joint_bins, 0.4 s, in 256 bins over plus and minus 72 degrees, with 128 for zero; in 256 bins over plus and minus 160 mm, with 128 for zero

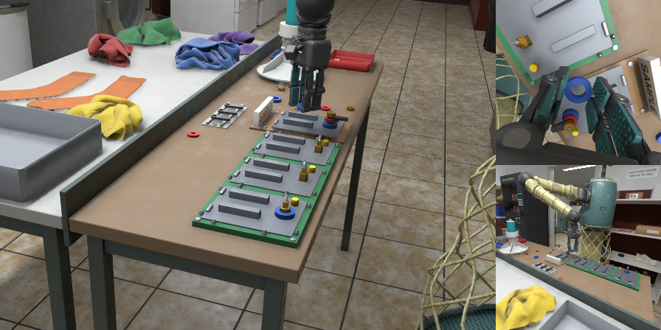R joints 102 61 49 126 -104 -62 52, 547 -294 98, 0 -1 -100, 25 -97 1, 33. Torso joints 781. Camera 1073 864 515, -29 -86 -42, -95 30 5

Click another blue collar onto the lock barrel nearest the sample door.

122 111 133 128 127 129 146 0 130
